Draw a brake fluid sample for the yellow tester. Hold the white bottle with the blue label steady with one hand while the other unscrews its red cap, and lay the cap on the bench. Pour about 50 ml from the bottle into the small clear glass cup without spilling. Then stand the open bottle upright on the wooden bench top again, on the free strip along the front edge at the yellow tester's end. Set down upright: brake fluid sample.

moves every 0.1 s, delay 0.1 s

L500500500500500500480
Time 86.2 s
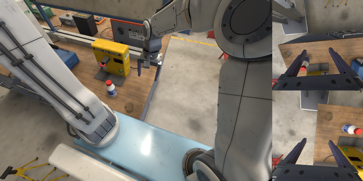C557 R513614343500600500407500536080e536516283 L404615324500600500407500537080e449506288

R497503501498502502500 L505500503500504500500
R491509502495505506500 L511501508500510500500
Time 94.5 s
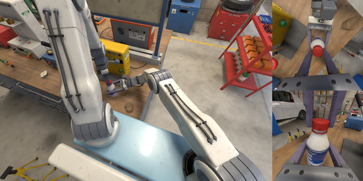C557 R445663358405526486485500599064e523593320 L452646359500600500552500414036e458518323

L500499500501430500500
L500498500501442500500
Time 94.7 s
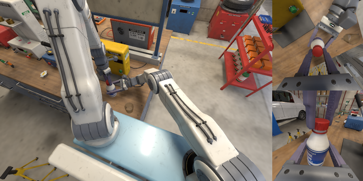C557 R444663358404526486485500599064e523593320 L452645359500600500581500442036e458518323

L500497500500458500500
L500493500500477500500
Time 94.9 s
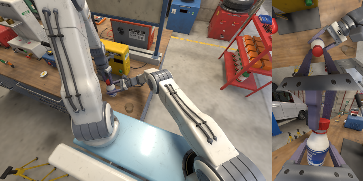C557 R444663358404526486485500599064e523593320 L452645359500600500595500467036e458518322

L500491500
L500492500500497500500
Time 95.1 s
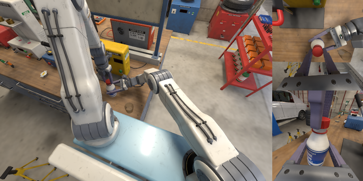C557 R444663358404526486485500599064e523593320 L452644359500600500597500476036e458517321

hold
hold
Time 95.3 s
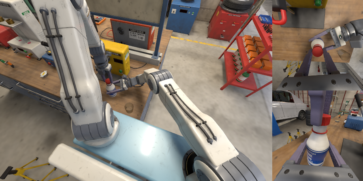C557 R444663358404526486485500599064e523593320 L452643359500600500597500476036e458517320

hold
L498495499
L494491499
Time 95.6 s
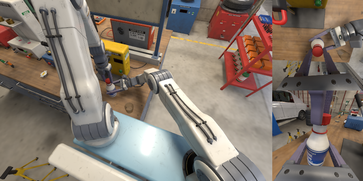C557 R444663358404526486485500599064e523593320 L452643359500600500597500476036e458517320

L486488497
R500499500 L477489496
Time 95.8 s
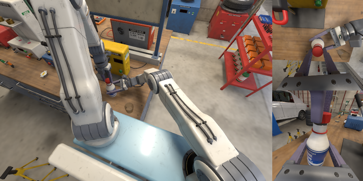C557 R444663358404526486485500599064e523593320 L451641359500600500597500476036e457516319

R500496500 L465496495
R501492499 L457505493
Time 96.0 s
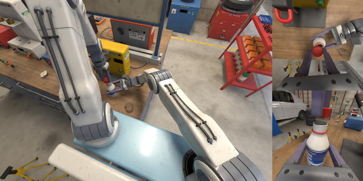C557 R444663358404526486485500599064e523593320 L447639358500600500597500476036e455515317

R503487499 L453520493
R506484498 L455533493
